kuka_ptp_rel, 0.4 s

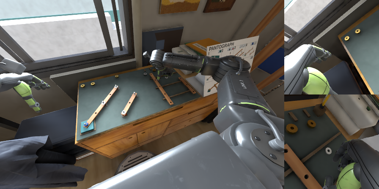R joints 83 52 -89 100 52 -103 115, 513 -344 52, 0 0 -100, 34 -94 0, 19, tips 17 23 106, 17 71 107, 7 43 74, -10 40 66, -22 39 60. L joints 70 58 -40 125 66 -102 52, 440 250 206, 0 0 -100, -100 0 0, 96, tips 15 12 123, 21 -106 124, 4 -106 125, -13 -107 122, -28 -104 102. Torso joints 353. Base. Head -21 51. Camera 93 -28 496, 58 -23 -78, -36 -93 0

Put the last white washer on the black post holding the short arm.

R: PTP_REL {A1 -1.07, A2 -3.66, A3 0.57, A4 -18.20, A5 1.29, A6 -0.41, A7 4.11}
R: GRIP(19.1)
L: PTP_REL {A1 0.11, A2 0.01, A3 0.10, A4 0.04, A5 0.13, A6 -0.13, A7 0.02}
